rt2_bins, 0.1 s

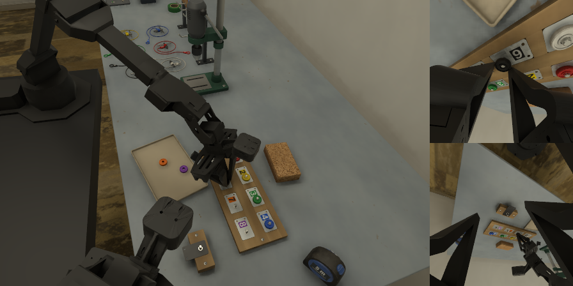R 318 -163 160, 17 20 -96, -77 64 0, 66. L 497 84 33, 31 -27 -91, 66 75 0, 21. Camera 360 -272 612, 18 63 -76, 97 -22 4

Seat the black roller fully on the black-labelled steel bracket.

0 128 128 128 128 128 128 0 128 128 126 128 129 128 125
